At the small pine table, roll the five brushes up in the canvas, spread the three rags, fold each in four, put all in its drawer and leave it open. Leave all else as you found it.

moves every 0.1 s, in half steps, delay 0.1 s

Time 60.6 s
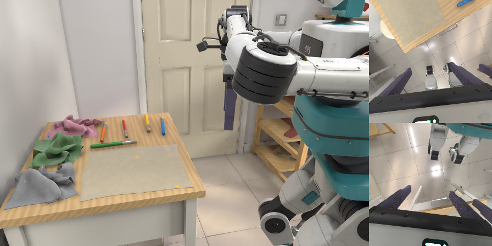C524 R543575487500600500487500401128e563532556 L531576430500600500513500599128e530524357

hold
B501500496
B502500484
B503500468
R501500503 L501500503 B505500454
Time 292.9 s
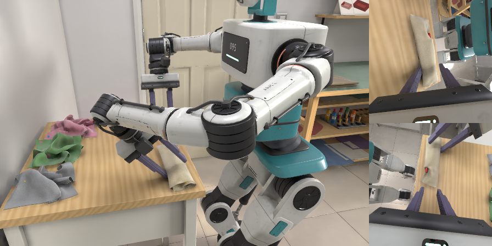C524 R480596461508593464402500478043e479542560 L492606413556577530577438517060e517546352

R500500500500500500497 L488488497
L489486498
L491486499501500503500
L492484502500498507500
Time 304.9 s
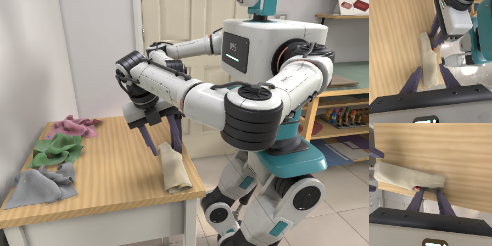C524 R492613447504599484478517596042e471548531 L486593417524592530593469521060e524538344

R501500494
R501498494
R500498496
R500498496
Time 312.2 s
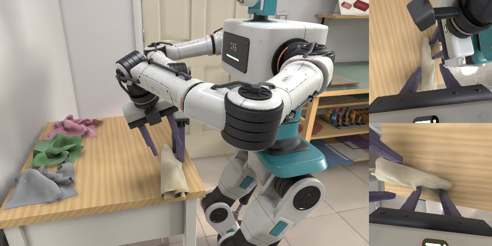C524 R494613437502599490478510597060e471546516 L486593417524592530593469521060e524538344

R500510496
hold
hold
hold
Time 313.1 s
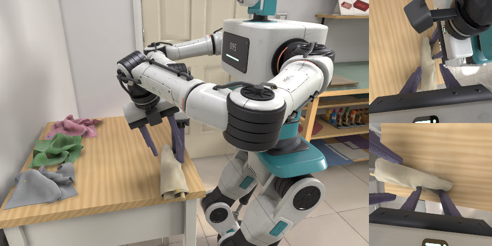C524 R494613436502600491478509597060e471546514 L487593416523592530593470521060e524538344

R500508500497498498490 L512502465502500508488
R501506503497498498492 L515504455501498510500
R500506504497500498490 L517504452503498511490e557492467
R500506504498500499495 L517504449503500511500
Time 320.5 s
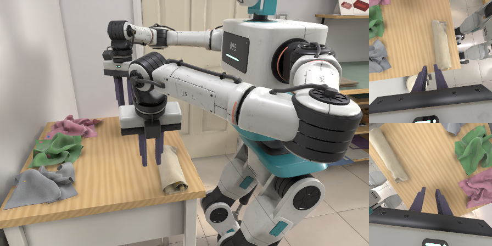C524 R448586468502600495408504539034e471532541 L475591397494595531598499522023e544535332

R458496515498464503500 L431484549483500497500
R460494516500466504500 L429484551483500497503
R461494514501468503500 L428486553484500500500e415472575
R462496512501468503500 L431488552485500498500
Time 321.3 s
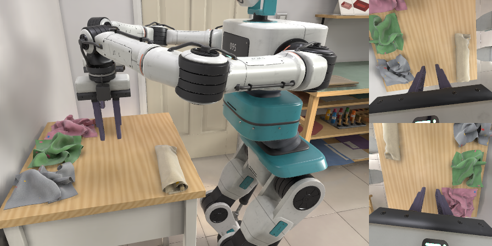C524 R432584474502600495400501494034e471531539 L447585417499600508598499522033e506527365

R480498506501482503500 L457494532493500500500
R482498506500486500500 L466494526493500500500
R489498503500492500500 L474496519495500501500
R495498501499496502500 L484498511497500501505
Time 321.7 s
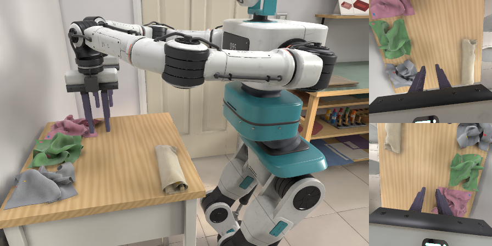C524 R427584476502600495402501479034e471530538 L437583426500600501598499522033e498525381

L492500505
R499500502500498500500 L497500501499500502500
hold
L498500499500500500497
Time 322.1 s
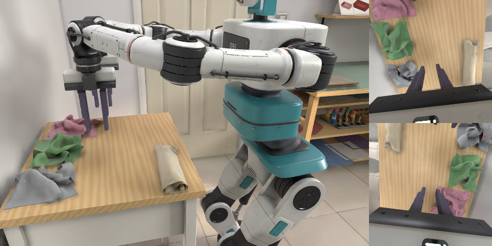C524 R426583476501600495403500477034e471530538 L435583427500600500598500522038e497524385

L500500500
hold
L500500500500500500507
hold
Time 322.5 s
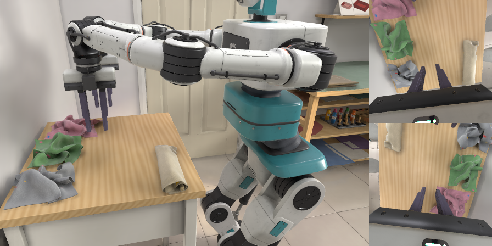C524 R426583476501600495403500477034e471530538 L435583426500600500598500521035e497524385

hold
B501500499
B510500489
B524499473
L496504502 B536499459
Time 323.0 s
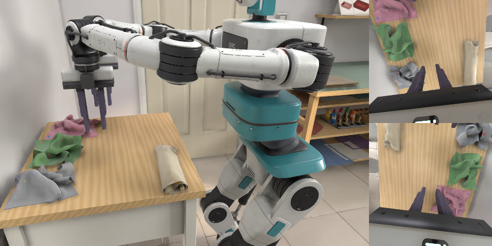C524 R425583478501600495402500480034e470530539 L432582429500600500598500519035e495524386

B539499457
R499500502500502500500 B531499466
R503498499 B515499484
R504496498 L504496498
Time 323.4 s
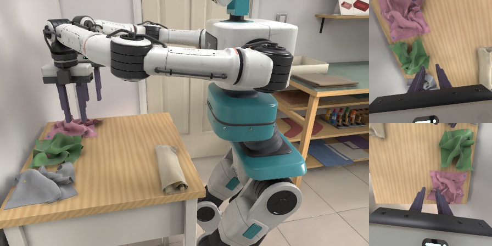C524 R411584493501600495400500492034e464530548 L413584443501600500600499508035e471524393

hold
hold
hold
hold
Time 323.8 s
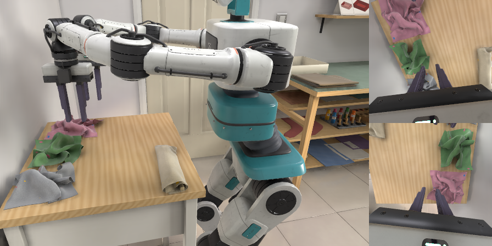C524 R412583493500600495400500492034e464530548 L414583443500600500600500508035e470524393

hold
R500500500500502500500 L500500500500502500500
R500500500500504500500 L500502500500504500500
R501500498500506500500 L501502498500508500500
R499500497500510500500 L499504497500512500500
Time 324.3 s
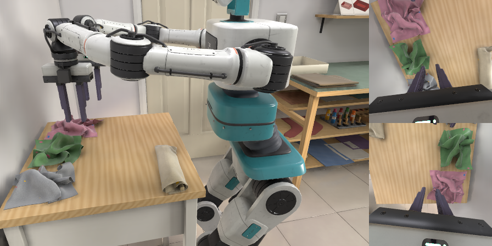C524 R412583493500600495400500493034e464530548 L414583443500600500600500507035e470524393

R499502497500512500500 L499504497500514500500
R499502497499514497500 L499506497500516500500
R500502496499518497500 L499506497500520500500
R500500496500522500500 L500508496500524500503
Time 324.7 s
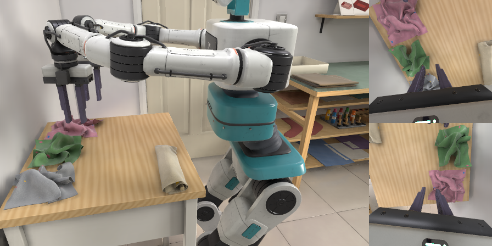C524 R412583492500600495400500500034e464530548 L414584442500600500600500498035e470525393

R500500496500524500500 L500508496500528500500
R500502496501524498500 L500508496500530500500
R499502495499526497500 L500510496500530500500
R499502495499528497500 L500512496500532500495
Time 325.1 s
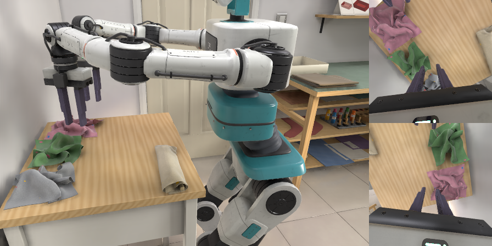C524 R412584491500600495402501519034e464530547 L414586441500600500597500476038e470526392

R501502494499528497500 L500512496500534500500
R501502494501530498500 L499512495500534500500
R500502493500532500500 L499512495500536500505
R500502493498532499503 L500514493500538500500e503500490
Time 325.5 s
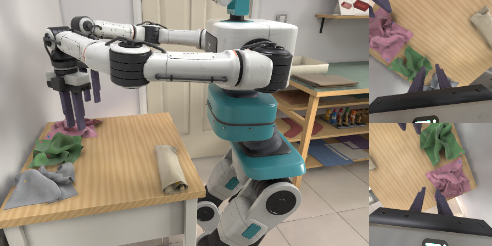C524 R412584490501600494409503541034e463530546 L414589440500600500588500452033e470528391

R500502493499532497500 L500514493502538501500
R500502493501532498500 L500512493500538500500
R500500493501532498500 L499514495500538500500
R500502496499532497494 L499516495500538500503
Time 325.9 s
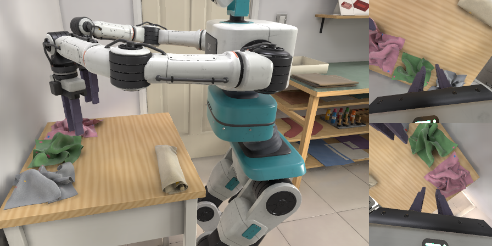C524 R412585488501600494422504562037e463531545 L414592438500600500570500428033e470529389

R499502495499532497500 L499516495500538500500
R500502493499530497500 L500516496500538500500
R500502493501528498505 L500516496500536500500
R501502494501528498500 L500516493500534500495
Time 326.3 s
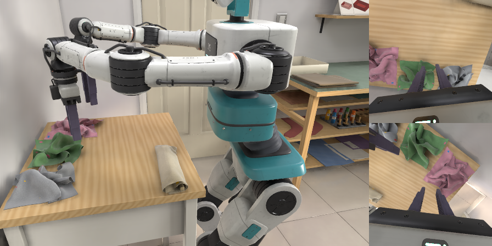C524 R412585487501600493439506579033e463531544 L414595437500600500546500411036e470531388

R501502494499528497500 L500516493500534500500
R500502496499526497500 L499516495500534500500
R499502495500524500500 L498516496500530500505e500498496
R499502495500522500500 L498514496502528501500e500498496
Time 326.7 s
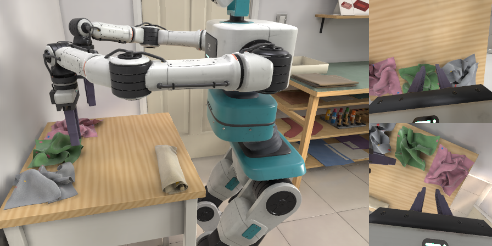C524 R412585486502600493457507590032e462531543 L414599436501600500521500402031e470533387

R500502496501518498503 L499514495499526502500
R499502497501516498500 L499516497500524500500
R499500497500514500495 L498516499500522500500
R501500498498512499500 L499516497500518500503
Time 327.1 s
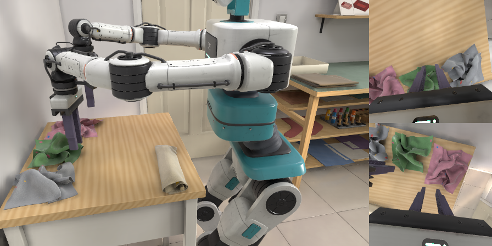C524 R412586484502600494470507595035e462531542 L413602435500600500503500400031e471534387

R500500500498508499500 L499516497500516500500
R500500500500504500505 L498514499500512500500
L498514499500508500500
R500500500500502500500 L498514499500508500496
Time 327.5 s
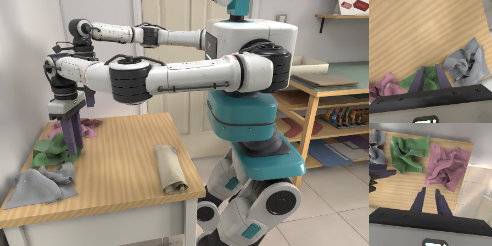C524 R412586484501600493478507597030e462531542 L413605435500600500488500401034e471536387

L498516499500506500500
L497518501500506500500
L497518501500506500500
L498516499
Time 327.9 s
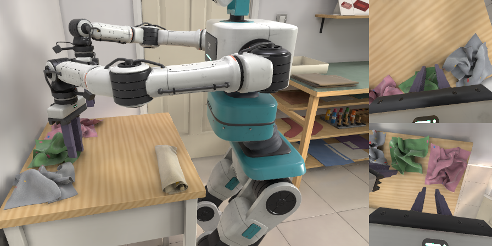C524 R412586484501600493479507597030e462531542 L413609435500600500483500401030e471538388

L497514498500502500500
L497512498
L497512501
L497512501
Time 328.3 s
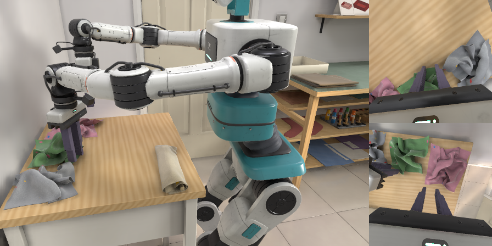C524 R412586484501600493479507597030e462531542 L412612434501600500481500402030e471539388

L498510499
L498508499
hold
hold
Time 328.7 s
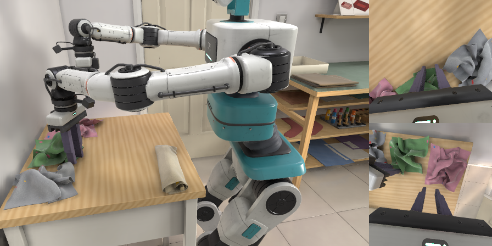C524 R412586484501600493479507597030e462531542 L412614435500600500481500402030e471540389

L500506500
hold
hold
L498506499500502500494
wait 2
L501506498
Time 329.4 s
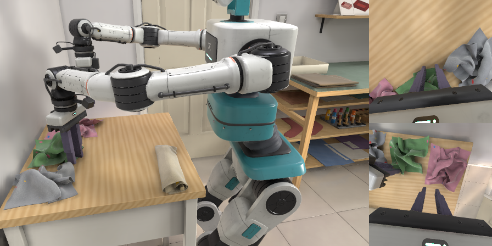C524 R412586484501600493479507597030e462531542 L411614435500600500480500402025e471540389

hold
hold
L501506498500498500495
hold
hold
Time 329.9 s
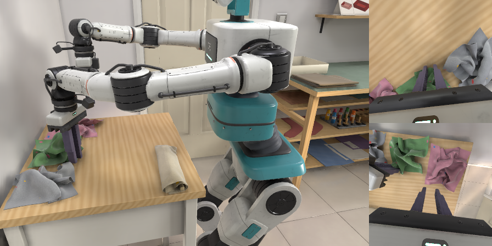C524 R412586484501600493479507597030e462531542 L411614435500600500480500402020e471540388

hold
L501506498498500499495
hold
hold
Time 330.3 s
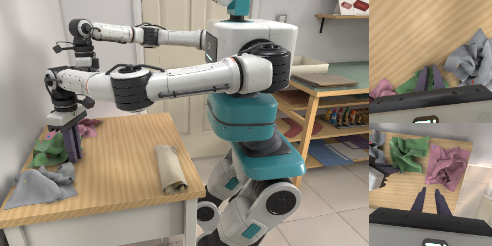C524 R412586484501600493479507597030e462531542 L411614435500600500480500402015e471540389

hold
L501506498500500500495
hold
hold
hold
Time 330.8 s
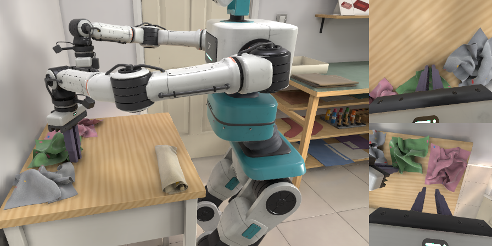C524 R412586484501600493479507597030e462531542 L411614435499600500480500402010e471540388

L501506498499500497497
hold
L501506498500500500503
hold
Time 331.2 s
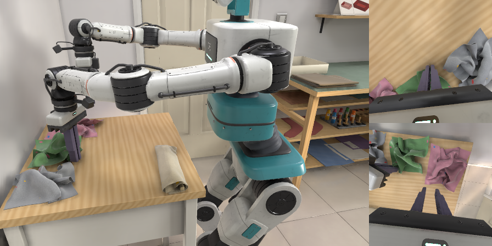C524 R412586484501600493479507597030e462531542 L411614435500600500480500402004e471540389

L501506498498500499495
hold
hold
hold
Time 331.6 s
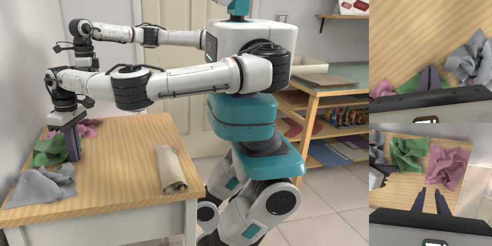C524 R412586484501600493479507597030e462531542 L411614435500600500480500402005e471540389

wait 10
L503498499
L505490499
L509482501
L512476503
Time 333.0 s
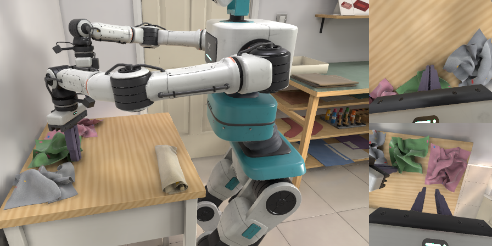C524 R412586484501600493479507597030e462531542 L412613435500600500480500402002e471540388

L518476501
L523480500
L533480496
L540480496e511486462
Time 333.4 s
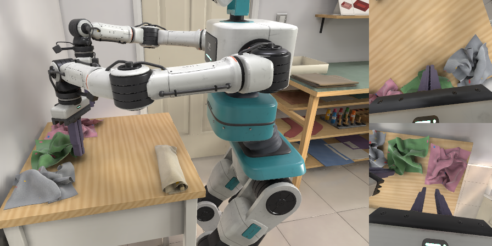C524 R412586484501600493479507597030e462531542 L416608435500600500480499402002e471538384

L542482493e511484462
L545486492
L542490488
L539490486
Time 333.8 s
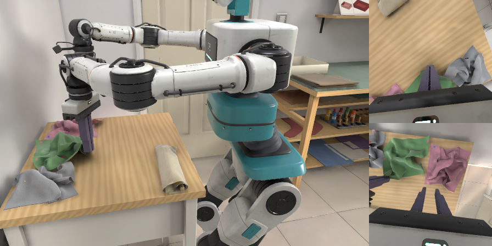C524 R412586484501600493479507597030e462532542 L425604433499600500480500402002e474535376

L536494482501500498500
L533496480
L534498474
L536498471
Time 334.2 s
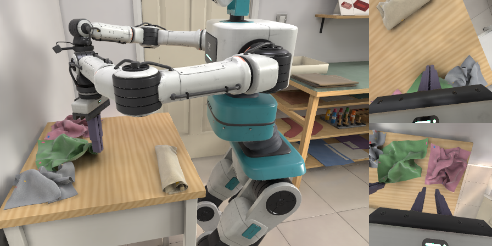C524 R412586484501600493479507597030e462531542 L433603430500600500480500402002e477535368

L537498466
L535498465
L531498465
L530498467
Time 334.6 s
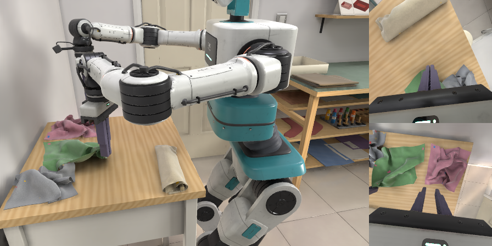C524 R412586484501600493479507597030e462531542 L441602422500600500480500402002e482535359

L526500469
L523500474e519492476
L516500482
L509498489
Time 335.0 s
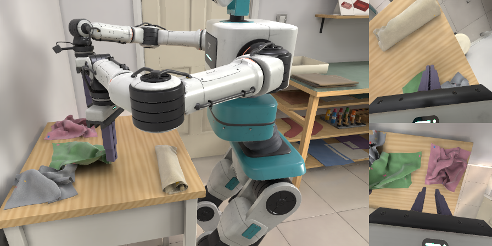C524 R412586484501600493479507597030e462531542 L447602416500600500480500402002e488534352

L504500493
hold
hold
hold
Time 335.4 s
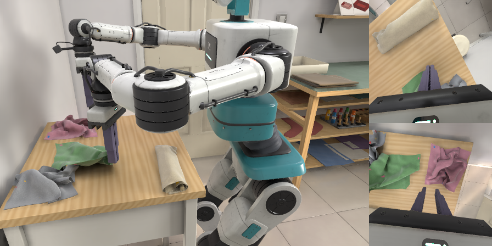C524 R412586484501600493479507597030e462531542 L448602414500600500480500402002e489534351

R506504490502498501500 L500500500506498501500
R512508479502496501500 L500500500512494503500
R525514463503494499500 L501500498519492504500
R532522451503494499500 L501500498526490504500
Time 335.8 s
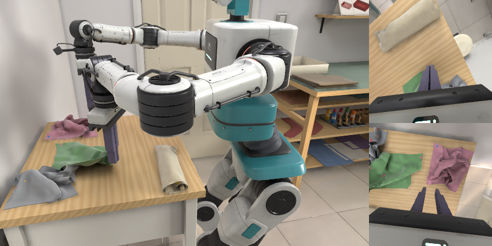C524 R414587481501600494477506597030e462532542 L448602414499600506483506402002e491535349

R539528439503492502500 L501502498528488503500
R544530431503490502500 L501500498528488503500
R546534427504490500500 L498500499521490504500
R546538427504490500503 L498500499515494502500
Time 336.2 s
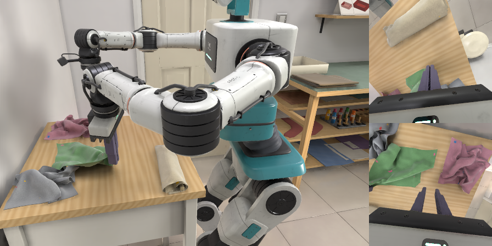C524 R423593467501600497470503595030e461534535 L448602413494596526491525404002e501538341

R543538433503492502500 L500500500507496500500
R537536438502492501500 L500498500503498499500
R529532452500494500495
R522530464500496500500
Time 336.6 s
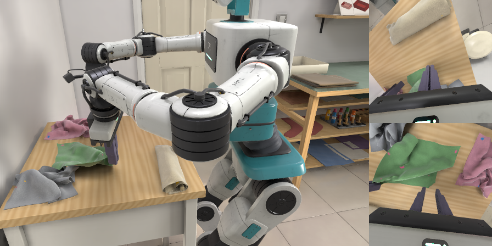C524 R432601453500600500464500593033e460538524 L448602414493595530493530405002e504539338

R513530475
R505528484500500500505
R503526490
R505524491
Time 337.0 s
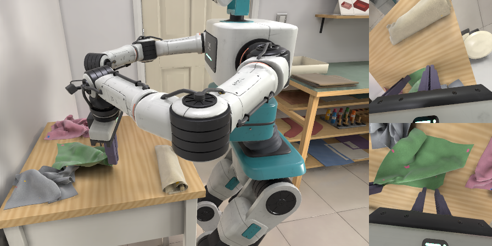C524 R434608448500600500463500593028e460541519 L448602413493595530493530405002e504539338

R502522492
R500520496
R501518498
R500514500
